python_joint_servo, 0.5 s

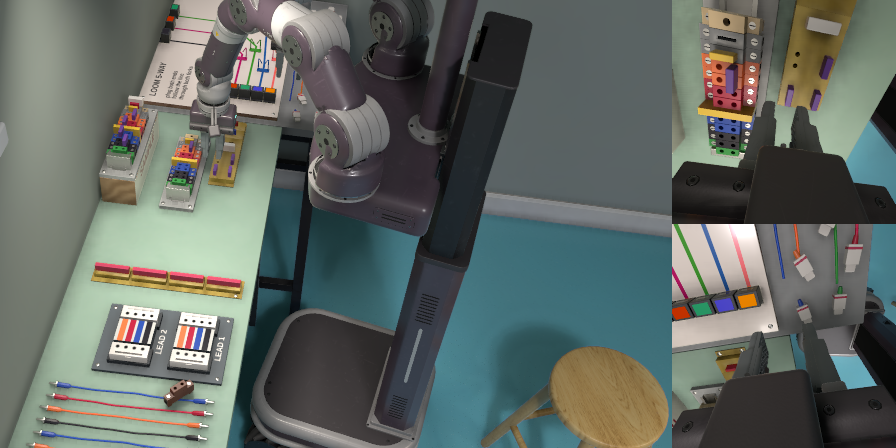R joints 31 48 7 123 10 2 36, 328 -351 122, 0 0 -100, -98 -22 0, 37. L joints -35 47 36 73 0 23 -43, 407 -52 82, 1 0 -100, -98 -21 -1, 19. Torso joints 803. Base. Camera -127 1296 1378, 12 -69 -72, -95 -28 11
right.servo_j([0.546, 0.840, 0.117, 2.153, 0.180, 0.030, 0.625])
right.gripper.move(0.037)
left.servo_j([-0.607, 0.817, 0.636, 1.271, -0.004, 0.408, -0.748])
left.gripper.move(0.019)
torso.move(0.803)
base.move(0.000, 0.000, 0.000)

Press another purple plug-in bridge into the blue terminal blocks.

right.servo_j([0.545, 0.840, 0.117, 2.152, 0.181, 0.030, 0.624])
left.servo_j([-0.613, 0.820, 0.651, 1.282, -0.001, 0.382, -0.746])
